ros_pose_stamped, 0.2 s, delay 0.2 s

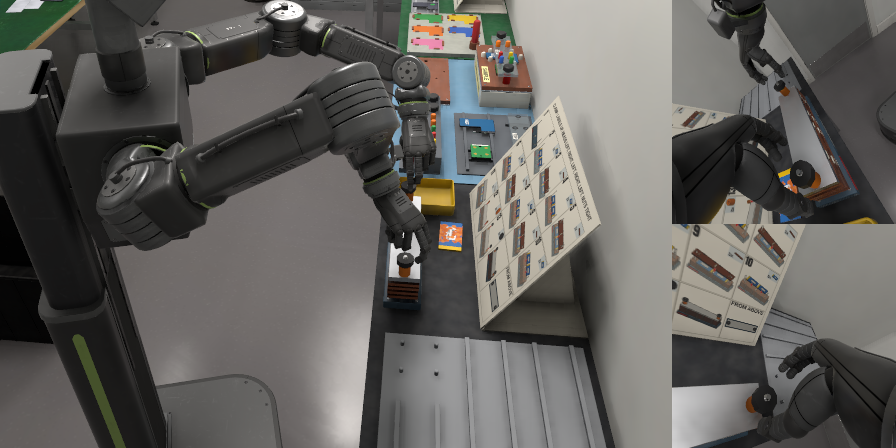R 481 -100 139, 0 0 -100, 54 -84 0, 55, tips 12 5 104, 20 73 106, 5 73 105, -9 34 55, -18 33 50. L 549 119 138, 0 0 -100, 8 100 0, 56, tips 12 -1 105, 18 -79 106, 4 -62 101, -9 -34 55, -18 -33 50. Base. Camera 205 -932 899, 14 76 -63, 98 -18 -1
right_pose: {position: {x: 0.4807, y: -0.1001, z: 0.1386}, orientation: {x: 0.959, y: 0.282, z: 0.000, w: 0.002}}
right_gripper: {position: 0.0553}
right_thumb: {thumb_x: 0.0124, thumb_y: 0.0052, thumb_z: 0.1042}
right_index: {index_x: 0.0198, index_y: 0.0731, index_z: 0.1056}
right_middle: {middle_x: 0.0054, middle_y: 0.0732, middle_z: 0.1054}
right_ring: {ring_x: -0.0085, ring_y: 0.0337, ring_z: 0.0552}
right_little: {little_x: -0.0181, little_y: 0.0330, little_z: 0.0502}
left_pose: {position: {x: 0.5485, y: 0.1192, z: 0.1376}, orientation: {x: 0.039, y: 0.999, z: -0.002, w: 0.000}}
left_gripper: {position: 0.0565}
left_thumb: {thumb_x: 0.0124, thumb_y: -0.0011, thumb_z: 0.1052}
left_index: {index_x: 0.0185, index_y: -0.0788, index_z: 0.1062}
left_middle: {middle_x: 0.0044, middle_y: -0.0616, middle_z: 0.1006}
left_ring: {ring_x: -0.0086, ring_y: -0.0342, ring_z: 0.0551}
left_little: {little_x: -0.0177, little_y: -0.0330, little_z: 0.0502}
base: {forward: 0.0000, left: 0.0000, turn_left: 0.000}

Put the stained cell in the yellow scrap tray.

right_gripper: {position: 0.0556}
right_thumb: {thumb_x: 0.0125, thumb_y: 0.0053, thumb_z: 0.1042}
right_index: {index_x: 0.0204, index_y: 0.0735, index_z: 0.1056}
right_middle: {middle_x: 0.0053, middle_y: 0.0731, middle_z: 0.1054}
right_little: {little_x: -0.0179, little_y: 0.0331, little_z: 0.0503}
left_pose: {position: {x: 0.5485, y: 0.1193, z: 0.1376}, orientation: {x: 0.039, y: 0.999, z: -0.002, w: 0.000}}
left_gripper: {position: 0.0596}
left_thumb: {thumb_x: 0.0124, thumb_y: 0.0100, thumb_z: 0.1030}
left_index: {index_x: 0.0128, index_y: -0.0889, index_z: 0.1041}
left_middle: {middle_x: 0.0048, middle_y: -0.0363, middle_z: 0.0646}
left_ring: {ring_x: -0.0086, ring_y: -0.0342, ring_z: 0.0550}
left_little: {little_x: -0.0174, little_y: -0.0330, little_z: 0.0503}
base: {forward: 0.0000, left: -0.0001, turn_left: -0.001}
